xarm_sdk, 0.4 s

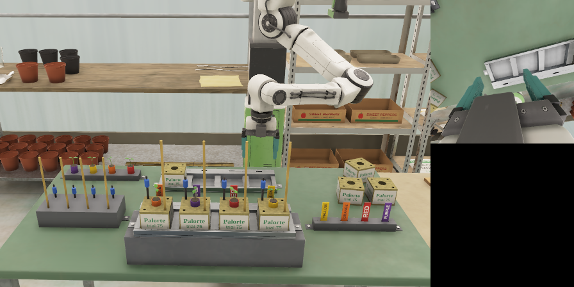R 668 -67 146, 0 0 -100, -5 -100 0, 90. Base. Camera 1905 -155 738, -91 -4 -41, -5 100 0
arm.set_servo_cartesian([667.6, -67.1, 146.1, 179.8, 0.0, -3.0])
arm.set_gripper_position(810)
base.move(0.0, 0.0, 0.0)

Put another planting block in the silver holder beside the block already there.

arm.set_servo_cartesian([678.7, 35.3, 143.5, 180.0, -0.1, -4.3])
base.move(0.1, 0.0, 0.0)
